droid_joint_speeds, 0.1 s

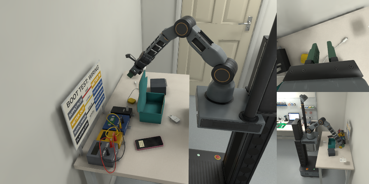R joints 21 43 96 65 4 105, 627 -210 972, 60 -18 -78, -19 -98 7, 27. Torso joints 583. Base. Camera 306 1020 1682, 18 -81 -56, -98 -19 -4

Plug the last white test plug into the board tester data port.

[0.03, 0.07, -0.07, -0.04, -0.10, 0.18, 0.72, 0.000, 0.000, 0.000, 0.00]
